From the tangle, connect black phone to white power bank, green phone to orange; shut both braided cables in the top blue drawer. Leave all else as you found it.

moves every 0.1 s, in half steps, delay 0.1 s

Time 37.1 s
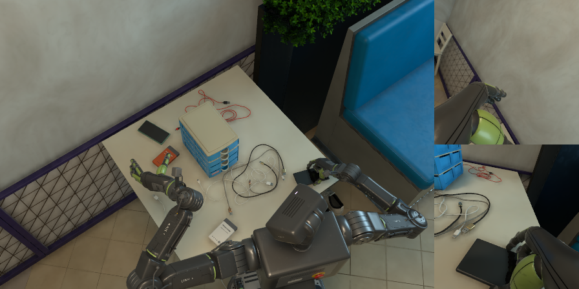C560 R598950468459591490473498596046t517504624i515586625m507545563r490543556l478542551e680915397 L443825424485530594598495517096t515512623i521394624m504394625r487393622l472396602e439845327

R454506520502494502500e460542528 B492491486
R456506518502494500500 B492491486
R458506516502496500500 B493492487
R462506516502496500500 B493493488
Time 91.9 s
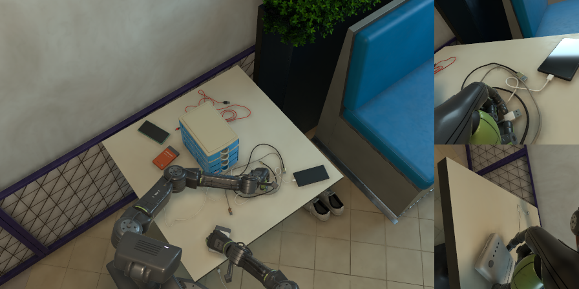C560 R496950394515586548406498533040t514509624i515583625m506545562r490543556l478542551e548861318 L549953459530595493477500403003t518467606i519441608m506457566r490460559l479461553e452900442

L500458498500502500500t500497499i501505498m500499498
L500464492504508502500t500498499m500499500r499498500l500499500
L500472484510516504500m500499502l500499501
L500484476516522504500m500500502r500499502
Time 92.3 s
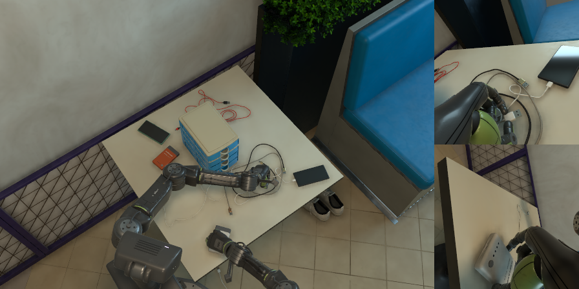C560 R496950394515586548406498533040t514509624i515583625m506545562r490543556l478542551e548861318 L549946459530595493474501403004t518467606i519441609m506456564r490459557l479460552e451897443

L498494470518528504500l500500501
L498500468520532506500e492494506
L498500468520532506500e494490506
L498500468520530506500
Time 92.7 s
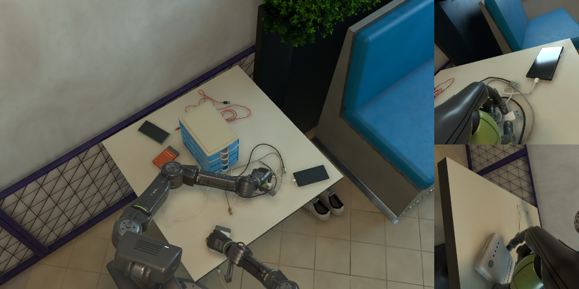C560 R496950394515586548406498533040t514509624i515583625m506545562r490543556l478542551e548861318 L549944454526596499458511410004t518467606i519441609m506456566r490458559l478459553e449896445

Rt506536493i503465492 L498500470520530506500
L498500468520532506500
L498500468520532506500
L498500468518530506500
